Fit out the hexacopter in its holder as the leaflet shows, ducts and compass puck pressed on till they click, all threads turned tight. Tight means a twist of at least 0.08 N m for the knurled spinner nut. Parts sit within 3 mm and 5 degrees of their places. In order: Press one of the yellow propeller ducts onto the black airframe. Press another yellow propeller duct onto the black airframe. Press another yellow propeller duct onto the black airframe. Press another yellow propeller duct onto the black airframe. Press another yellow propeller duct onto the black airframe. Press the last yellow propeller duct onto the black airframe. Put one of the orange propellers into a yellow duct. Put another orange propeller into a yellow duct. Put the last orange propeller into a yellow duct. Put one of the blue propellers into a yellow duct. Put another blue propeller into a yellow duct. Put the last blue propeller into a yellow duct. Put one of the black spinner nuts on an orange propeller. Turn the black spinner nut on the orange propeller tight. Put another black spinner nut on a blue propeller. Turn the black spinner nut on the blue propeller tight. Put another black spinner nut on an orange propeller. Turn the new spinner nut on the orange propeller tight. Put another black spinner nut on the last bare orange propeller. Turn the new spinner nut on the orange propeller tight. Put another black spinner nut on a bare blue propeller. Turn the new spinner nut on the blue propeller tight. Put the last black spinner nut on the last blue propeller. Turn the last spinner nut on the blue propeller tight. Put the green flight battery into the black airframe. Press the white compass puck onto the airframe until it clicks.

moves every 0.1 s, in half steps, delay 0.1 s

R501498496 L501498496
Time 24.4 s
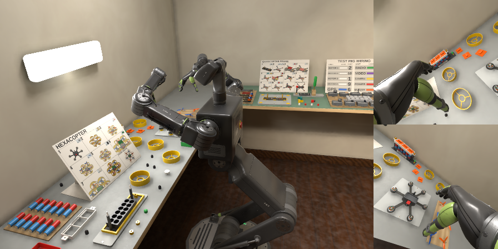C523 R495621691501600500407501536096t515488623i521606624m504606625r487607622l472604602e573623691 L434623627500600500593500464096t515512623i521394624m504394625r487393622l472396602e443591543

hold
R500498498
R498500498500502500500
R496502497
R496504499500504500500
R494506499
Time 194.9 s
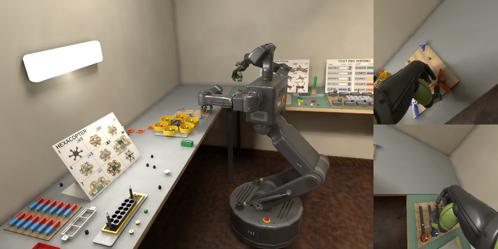C523 R593641792500600500442500581010t518529606i518565608m506543574r490540566l479539559e678621774 L526686748500600500588500452008t517470607i518437608m506456575r490460566l479461559e520630664

hold
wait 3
L501500496
L501502496
L500502498
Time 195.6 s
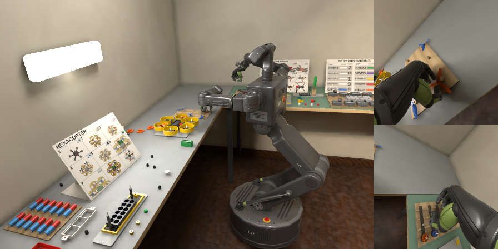C523 R593641792500600500442500581010t518529606i518565608m506543574r490540566l479539559e678621774 L526687748500600500588500452008t517470607i518437608m506456575r490460566l479461559e520630664

L500500498
L500498498
hold
hold
Li500499500
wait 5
Li500501500
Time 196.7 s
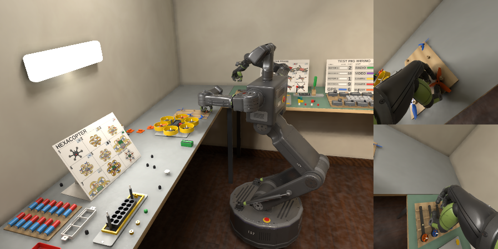C523 R593641792500600500442500581010t518529606i518565608m506543574r490540566l479539559e678621774 L526687749500600500588500452008t517470607i518437608m506456575r490460566l479461559e520630664

L500500498
hold
L501500496
hold
Li500499500
L500500498
Lt500499500i500501501
Lt500495500i500504501
hold
Li500505500
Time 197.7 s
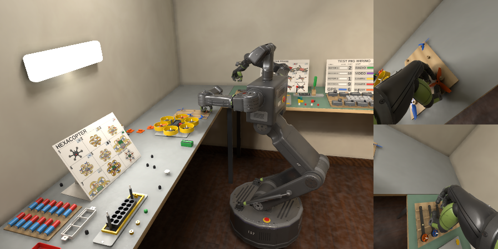C523 R593641792500600500442500581010t518529606i518565608m506543574r490540566l479539559e678621774 L526687749500600500588500453006t517468607i518438608m506456575r490460566l479461559e520630664

Lt500498500i500505500
Li501505500
Lt500503500i501505500
Lt500501499i500501499m500500499r500500499
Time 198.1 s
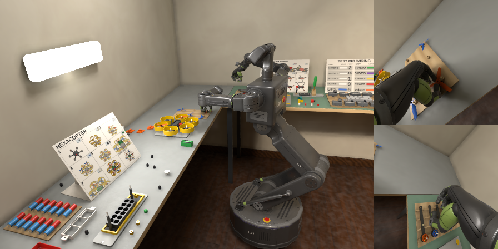C523 R593641792500600500442500581010t518529606i518565608m506543574r490540566l479539559e678621774 L525687749500600501588500453000t517464607i518443608m506456574r490460566l479461559e520630664

Lt500497498i500502498m500500497r500500497l500500498
Lt501496498
Lt500496499i500502500m500500497r500500497l500500497
Lm500500497r500500497
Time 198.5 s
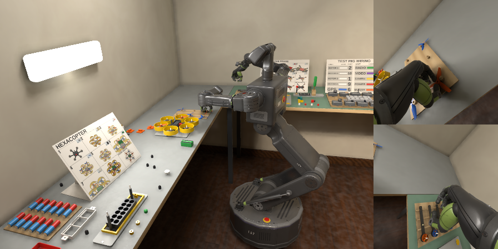C523 R593641792500600500442500581010t518529606i518565608m506543574r490540566l479539559e678621774 L526687749500600500588500453000t517465606i519445607m506456572r490460564l479461558e520630664

Lm500500497r500500497l501499498
L500498498m500500497r500500497l501499498
L500494498t501497498m500500497l500499498
L500490498m500500497r500499498l500500498
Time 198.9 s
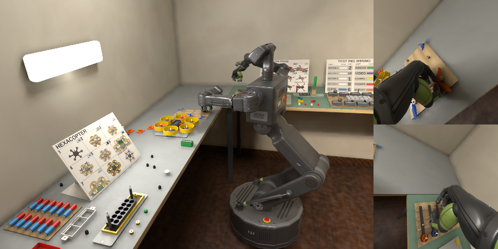C523 R593641792500600500442500581010t518529606i518565608m506543574r490540566l479539559e678621774 L526687749500600500588500452000t517464606i519445607m506456568r490460561l479460555e520630664

L500484498t501497499i501503499l500499498
L501478496t500499500r499498499l500499500
L501482496i500502499m500500501r499499500l500500501
Lm500500502r500500501
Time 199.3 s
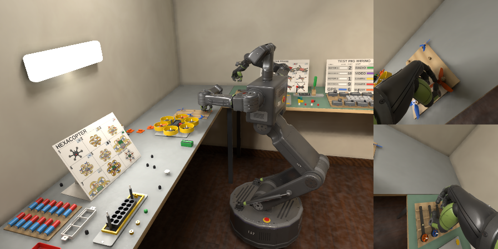C523 R593641792500600500442500581010t518529606i518565608m506543574r490540566l479539559e678621774 L526684748500600500588500453000t518462605i519446608m506456566r490459559l479459553e520629664

L500496498
Li500501500r500500501l501500501
Lt500497501i500502501m500500507r500501507l500501506
hold
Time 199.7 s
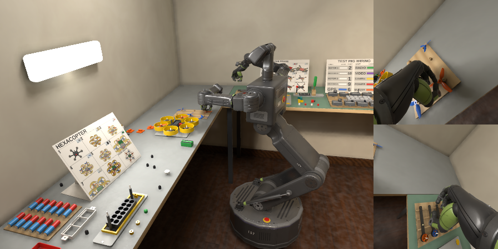C523 R593641792500600500442500581010t518529606i518565608m506543574r490540566l479539559e678621774 L526684748500600500588500452000t518462605i519447607m506456567r490459560l479460554e520628664

Lt500496501l500501504
Lt500503500i500495500r500500501
Lt500510501i499489499
hold
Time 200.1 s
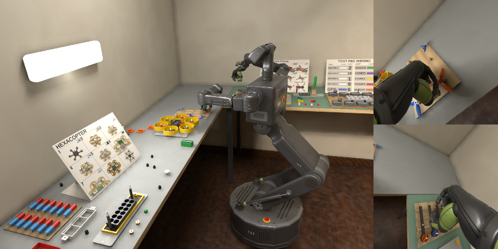C523 R593641792500600500442500581010t518529606i518565608m506543574r490540566l479539559e678621774 L526684748500600500588500452000t518460606i519447608m507456574r490460566l478461560e520628664

Lt500506500i499494500
hold
hold
L498488500500506500500
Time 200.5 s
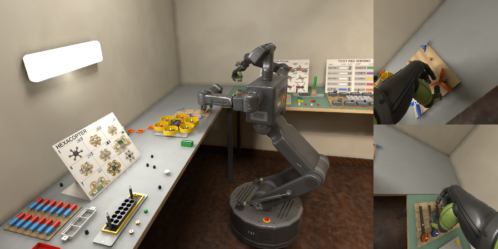C523 R593641792500600500442500581010t518529606i518565608m506543574r490540566l479539559e678621774 L526684748500600500588500452008t518469607i518437608m507456574r490460566l478461560e520628664

L498480502500510500500
L497490504500510500500
L495506503500510500500
hold
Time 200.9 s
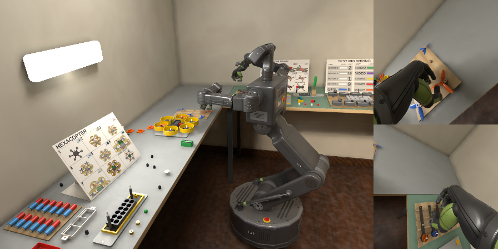C523 R593641792500600500442500581010t518529606i518565608m506543574r490540566l479539559e678621774 L525682749500600500585500447008t518470606i518437608m507456574r490460566l478461560e519627663

L498502498
hold
hold
L500504498
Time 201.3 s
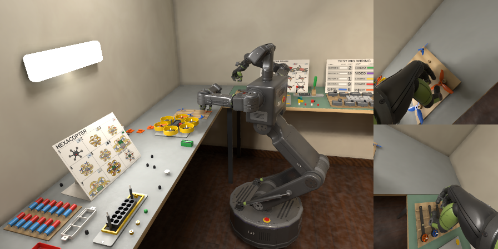C523 R593641792500600500442500581010t518529606i518565608m506543574r490540566l479539559e678621774 L525683750500600500584500445008t518470606i518437608m507456574r490460566l478461560e519628663

L500512498
L500514498
L501512496
hold
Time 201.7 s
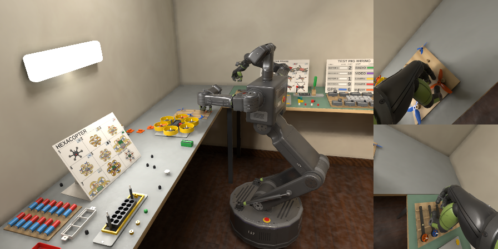C523 R593641792500600500442500581010t518529606i518565608m506543574r490540566l479539559e678621774 L525685750500600500584500445008t518470606i518437608m507456574r490460566l478461560e519629663

hold
L500498498
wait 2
L500500498
hold
L501502496
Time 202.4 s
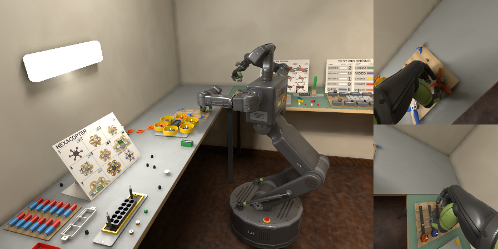C523 R593641792500600500442500581010t518529606i518565608m506543574r490540566l479539559e678621774 L525687750500600500584500445008t518470606i518437608m507456574r490460566l478461560e519630663

hold
L500500498
L500502498
hold
L500498498
hold
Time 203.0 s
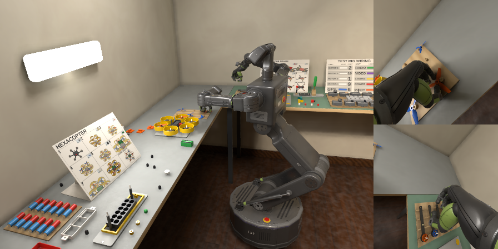C523 R593641792500600500442500581010t518529606i518565608m506543574r490540566l479539559e678621774 L525687750500600500584500445008t518470606i518437607m507456574r490460566l478461560e519630663

hold
hold
hold
L501498496i499499501
hold
hold
L500500498
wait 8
Lt500499500i500500501
Lt500495500i501504501
Li501505500
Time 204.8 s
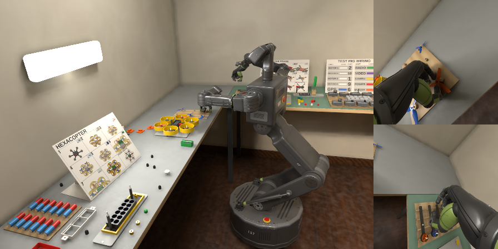C523 R593641792500600500442500581010t518529606i518565608m506543574r490540566l479539559e678621774 L525687750500600500584500445008t518469606i518437608m507456574r490460566l478461560e519630663

Li501505500
Li500505500
Lt500499500i500505500
Lt500503500i500505500
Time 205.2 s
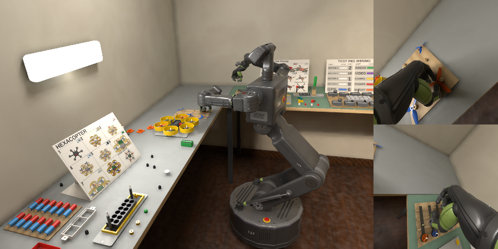C523 R593641792500600500442500581010t518529606i518565608m506543574r490540566l479539559e678621774 L525687750500600500584500446000t518465606i519442608m507456574r490460566l478461560e519630663

Lt500500499i500501499r500500499
Lt500497497i500501498m500500497r500500497l501500497
Lt500496498
Lt500496499i500503500m500500497r500500497
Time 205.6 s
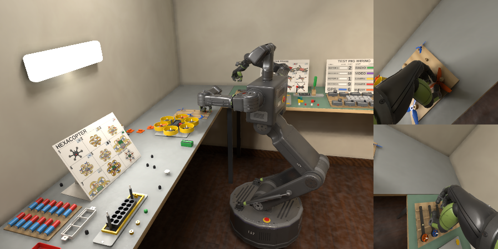C523 R593641792500600500442500581010t518529606i518565608m506543574r490540566l479539559e678621774 L525687750500600500584500445000t518465606i519445607m507456573r490460565l479461559e519630663

Lt500498500i500502500m500500497r500500497l500500498
Lt500499500i500501500m500500497l500500498
L500498498t500498499i500502499m500500497r500499498l500499498
L500494498
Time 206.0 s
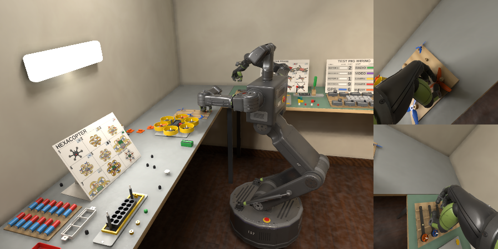C523 R593641792500600500442500581010t518529606i518565608m506543574r490540566l479539559e678621774 L525687750500600500584500445000t518465606i519445607m507456569r490460561l479461556e519630663

L500490498t500497499i500503499m500500498r500499498l500499498
L501484496
L501478496i500501500r499499499
L500482498i500501500
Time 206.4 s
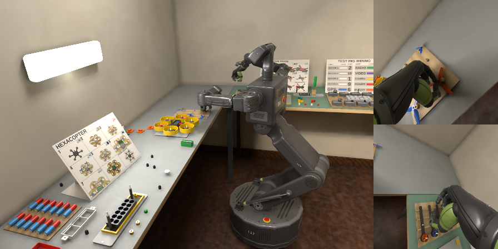C523 R593641792500600500442500581010t518529606i518565608m506543574r490540566l479539559e678621774 L525686750500600500584500445000t517463605i519447606m507456566r490459559l479460553e519629663

Lm500500501r500500501l500500501
Li500501500
Lt500497501i500502501m499500508r500501507l501501506
Lt500497502
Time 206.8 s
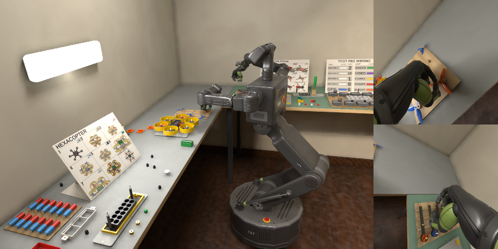C523 R593641792500600500442500581010t518529606i518565608m506543574r490540566l479539559e678621774 L525684750500600500584500445000t518462605i519447607m507456567r490459560l478460554e519628663

Lt500497501
Lt500496500
Lt500499500i500499500m500500501
Lt500505500i499494500
Lt500510500i499491499
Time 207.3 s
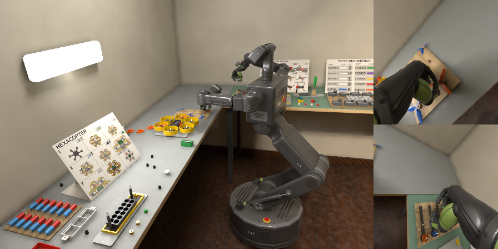C523 R593641792500600500442500581010t518529606i518565608m506543574r490540566l479539559e678621774 L525684750500600500584500445000t517459607i519447609m506457574r490459566l479461559e519628663

Lt500510500i499491499
Lt500506500
hold
hold
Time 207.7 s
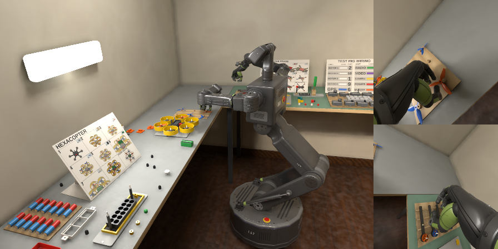C523 R593641792500600500442500581010t518529606i518565608m506543574r490540566l479539559e678621774 L525684750500600500584500445007t517469607i518437608m506457574r490459566l479461559e519628663

hold
hold
L500486498500504500500
L500478498500510500500
L500482500500518500500
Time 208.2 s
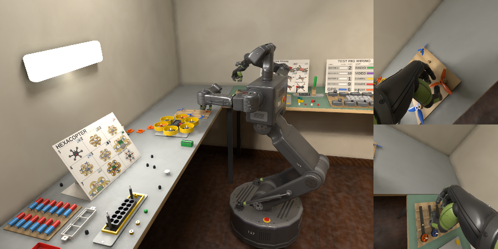C523 R593641792500600500442500581010t518529606i518565608m506543574r490540566l479539559e678621774 L525682750500600500583500444008t517470607i518436608m506457574r490459566l479461559e519627663

L500494502500524500500
L500506502500520500500
L500512502500512500500
L500508500500506500500
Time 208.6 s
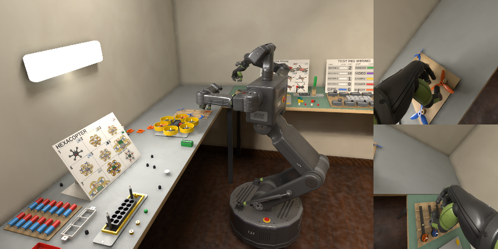C523 R593641792500600500442500581010t518529606i518565608m506543574r490540566l479539559e678621774 L525682751500600500573500432008t517470607i518436608m506457574r490459566l479461559e517627661

hold
hold
hold
L500504498
L500512498
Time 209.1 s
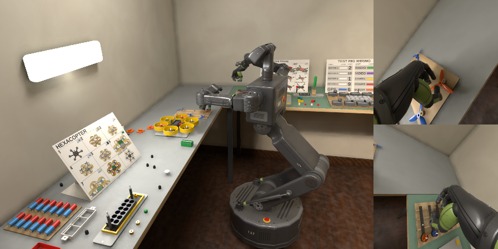C523 R593641792500600500442500581010t518529606i518565608m506543574r490540566l479539559e678621774 L525683751500600500572500431008t517470607i518436608m506457574r490459566l479461559e517627660

L501516496
L501512496
L500506498
hold
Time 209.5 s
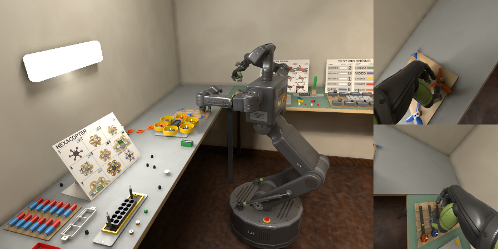C523 R593641792500600500442500581010t518529606i518565608m506543574r490540566l479539559e678621774 L524686751500600499572500431008t517470607i518436608m506457574r490459566l479461559e517629660

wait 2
L501498496
L501500496
L500502498502500500500
L500504498
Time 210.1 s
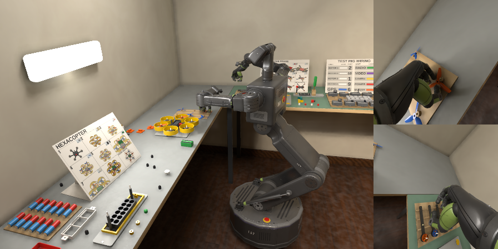C523 R593641792500600500442500581010t518529606i518565608m506543574r490540566l479539559e678621774 L525687751500600500572500431008t517470607i518436608m506457574r490459566l479461559e517629660

hold
L500498498
hold
hold
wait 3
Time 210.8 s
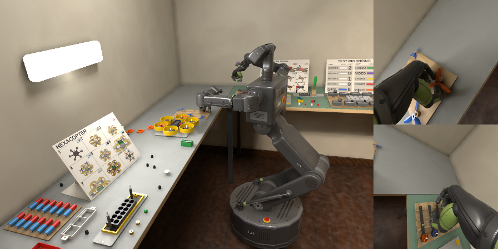C523 R593641792500600500442500581010t518529606i518565608m506543574r490540566l479539559e678621774 L525687751500600500572500431008t517469606i518436607m506457574r490459566l479461559e517630660

L501498496
hold
hold
L500500498
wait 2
Lt500495500i500504501
hold
Li500505500
Li500505500
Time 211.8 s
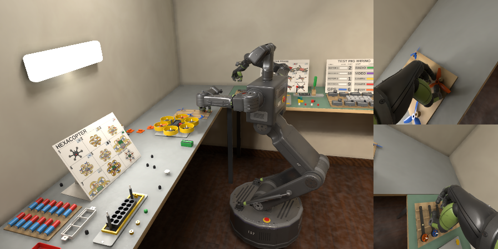C523 R593641792500600500442500581010t518529606i518565608m506543574r490540566l479539559e678621774 L524687751500600500572501431003t517466606i518439608m506457574r490459566l479461559e517630660

Lt500499500i500505500
L501500496t500499500i500505500
Lt500502500i500501500
Lt500499499i500502499m500500499r500500499l500500499
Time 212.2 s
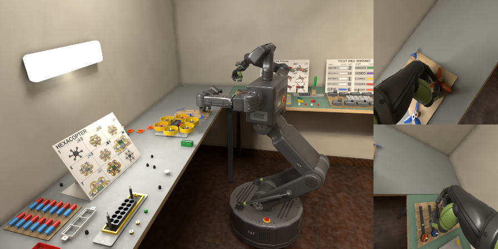C523 R593641792500600500442500581010t518529606i518565608m506543574r490540566l479539559e678621774 L524687751500600501572501431000t517465607i518443608m506457574r490459566l479461559e517630660

Lt501497498i501503498m500500497r500500497l500500497
Lt501498498
Lt501497499i501504499m500500497r500500497l501500497
Lt500497499i500503499m500500497r500500497
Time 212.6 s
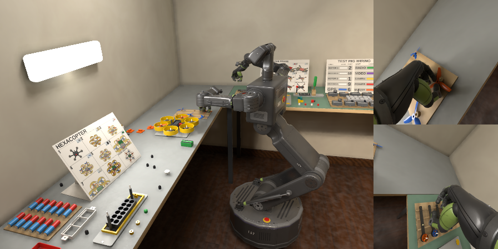C523 R593641792500600500442500581010t518529606i518565608m506543574r490540566l479539559e678621774 L524687751500600500572501431000t518465606i519444607m506457572r490459564l479460557e517630660

Lm500500497l500500498
L500496498m500500497r500500497l500500498
L500492498
L500488498500500498500m500500497r500499498l500499498
